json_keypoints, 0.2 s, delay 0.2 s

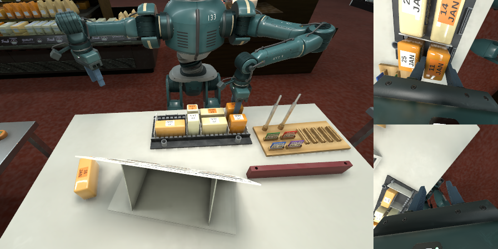R 300 -423 231, 0 1 -100, -66 -75 -1, 49. L 362 153 102, 0 0 -100, -100 1 0, 45. Base. Camera 917 -82 595, -69 2 -73, 5 100 -2
{"right": {"points": [300.1, -423.8, 351.2, 322.6, -396.6, 231.5, 277.3, -448.4, 231.0]}, "left": {"points": [362.5, 152.1, 222.0, 329.5, 152.8, 102.1, 394.4, 152.4, 101.8]}, "base": [0.0, 0.0, 0.000]}

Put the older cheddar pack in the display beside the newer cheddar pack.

{"right": {"points": [299.7, -423.9, 350.8, 322.2, -396.8, 231.1, 276.9, -448.6, 230.6]}, "left": {"points": [361.9, 152.2, 205.8, 330.9, 152.9, 85.9, 392.0, 152.5, 85.7]}, "base": [-0.1, 0.0, 0.000]}
